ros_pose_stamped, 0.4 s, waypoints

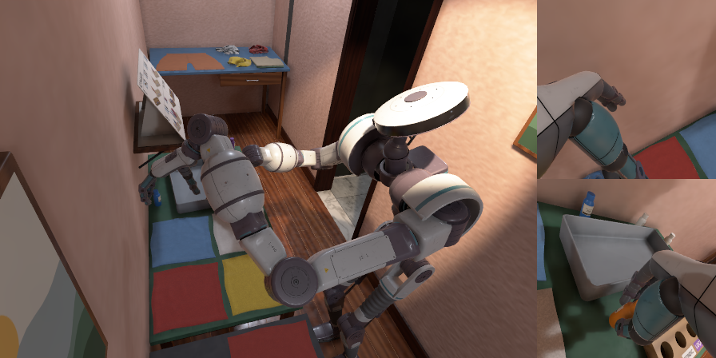R 532 -524 76, 0 0 -100, 71 -70 0, 23, tips 21 35 153, 30 78 154, 5 80 155. L 784 -102 446, 0 0 -100, -100 0 0, 119, tips 22 14 152, 30 -130 154, 6 -130 154. Base. Camera 758 682 1110, -26 -74 -62, -96 28 7
right_pose: {position: {x: 0.5324, y: -0.5239, z: 0.0762}, orientation: {x: -0.923, y: -0.386, z: -0.001, w: 0.000}}
right_gripper: {position: 0.0232}
right_thumb: {thumb_x: 0.0215, thumb_y: 0.0353, thumb_z: 0.1529}
right_index: {index_x: 0.0298, index_y: 0.0780, index_z: 0.1544}
right_middle: {middle_x: 0.0053, middle_y: 0.0798, middle_z: 0.1547}
left_pose: {position: {x: 0.7839, y: -0.1018, z: 0.4458}, orientation: {x: 0.707, y: -0.708, z: 0.000, w: 0.003}}
left_gripper: {position: 0.1190}
left_thumb: {thumb_x: 0.0216, thumb_y: 0.0135, thumb_z: 0.1519}
left_index: {index_x: 0.0299, index_y: -0.1297, index_z: 0.1536}
left_middle: {middle_x: 0.0058, middle_y: -0.1302, middle_z: 0.1545}
base: {forward: 0.0000, left: 0.0000, turn_left: 0.000}

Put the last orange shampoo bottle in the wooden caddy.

right_pose: {position: {x: 0.5098, y: -0.5302, z: 0.1236}, orientation: {x: -0.922, y: -0.386, z: 0.000, w: 0.001}}
right_gripper: {position: 0.0082}
right_thumb: {thumb_x: 0.0225, thumb_y: 0.0478, thumb_z: 0.1499}
right_index: {index_x: 0.0295, index_y: 0.0694, index_z: 0.1524}
right_middle: {middle_x: 0.0063, middle_y: 0.0743, middle_z: 0.1527}
left_pose: {position: {x: 0.7839, y: -0.1017, z: 0.4458}, orientation: {x: 0.707, y: -0.708, z: 0.001, w: 0.003}}
